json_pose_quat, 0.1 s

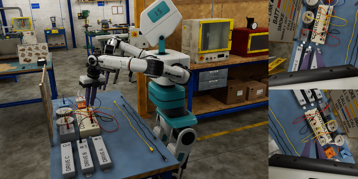R 461 -90 225, 29 10 -95, 81 -56 19, 20. L 574 173 236, 20 -18 -96, -91 -40 -11, 20. Base. Camera 659 1348 720, -26 -90 -34, -95 29 -4
{"right": {"position": [0.461, -0.090, 0.225], "rotation": [0.024, 0.870, 0.467, 0.156], "gripper": 0.020}, "left": {"position": [0.574, 0.173, 0.236], "rotation": [0.019, 0.825, -0.549, 0.132], "gripper": 0.020}, "base": [0.000, 0.000, 0.000]}

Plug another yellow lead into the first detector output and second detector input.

{"right": {"position": [0.436, -0.115, 0.236], "rotation": [0.074, 0.849, 0.518, 0.080]}, "left": {"position": [0.526, 0.193, 0.248], "rotation": [-0.031, 0.816, -0.575, 0.053]}}
